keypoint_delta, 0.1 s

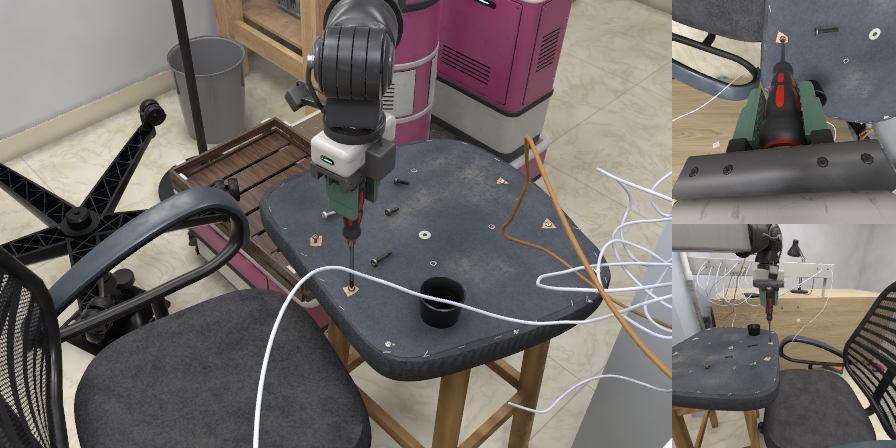R 15 570 649, 0 100 0, 62 0 79, 30. Camera 1399, -1 69 73, 100 1 0

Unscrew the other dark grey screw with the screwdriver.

R500507500528500520471500480
